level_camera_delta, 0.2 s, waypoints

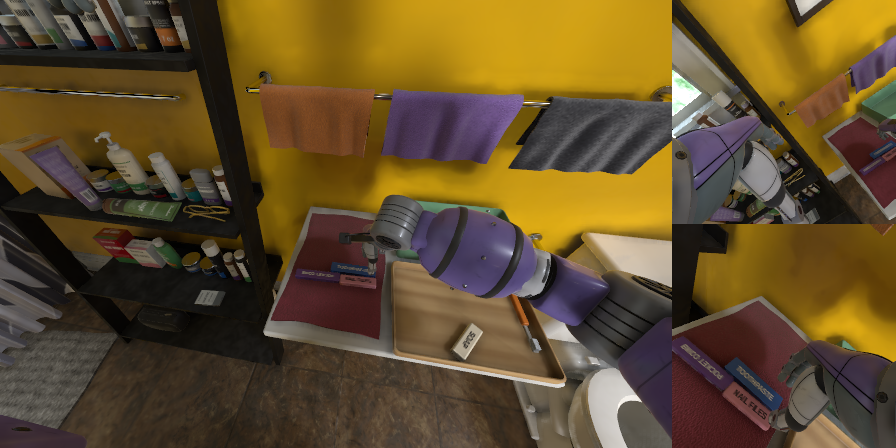R 84 456 331, 0 99 -14, 2 14 99, 42, tips 14 18 125, 24 75 126, 6 75 125, -10 40 66. L -270 -5 263, 0 100 0, -16 0 -99, 96, tips 15 12 123, 21 -106 124, 4 -106 125, -13 -107 122. Base. Head 9 45. Camera 533, 0 70 71, 100 0 0

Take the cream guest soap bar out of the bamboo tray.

R507500493501496500501t500500500i500500500m500500500r500500500 L500500500 B500500500 E501500
